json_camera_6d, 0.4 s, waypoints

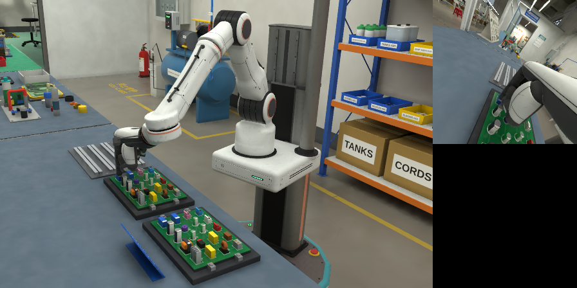R -292 82 1344, -28 81 52, -48 -59 65, 0, tips 30 62 114, 25 67 177, 9 62 105, -14 57 93, -32 55 84. Base. Camera 605, 3 -94 -35
{"arm": {"position": [-0.292, 0.082, 1.344], "rotation": [-0.830, 0.064, -0.555, -0.481, -0.586, 0.652], "gripper": 0.000, "thumb": [0.030, 0.062, 0.114], "index": [0.025, 0.067, 0.177], "middle": [0.009, 0.062, 0.105], "ring": [-0.014, 0.057, 0.093], "little": [-0.032, 0.055, 0.084]}, "base": [0.000, 0.000, 0.000]}

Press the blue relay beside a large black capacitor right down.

{"arm": {"position": [-0.292, 0.094, 1.349], "rotation": [-0.830, 0.067, -0.554, -0.482, -0.586, 0.652], "gripper": 0.000, "thumb": [0.030, 0.063, 0.114], "index": [0.025, 0.069, 0.178], "middle": [0.009, 0.062, 0.105], "ring": [-0.014, 0.056, 0.094], "little": [-0.031, 0.055, 0.085]}, "base": [0.000, 0.000, 0.000]}
